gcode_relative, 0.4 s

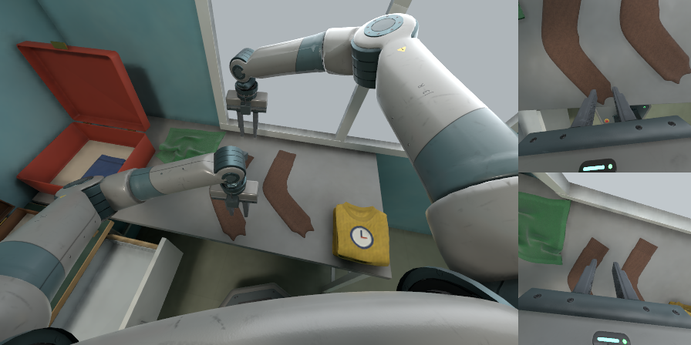R 708 -52 363, 0 1 -100, -24 -97 -1, 37. L 428 15 283, -1 0 -100, -25 -97 1, 37. Base. Head -8 55. Camera 128 -9 937, 56 -8 -82, -14 -99 0

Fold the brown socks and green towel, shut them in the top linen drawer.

T1 G91 G1 X-1.6 Y9.5 Z-50.5 A0.0 B0.1 C0.7 S37.1
T2 G91 G1 X-0.2 Y7.1 Z-17.7 A0.0 B-0.2 C0.8 S36.8
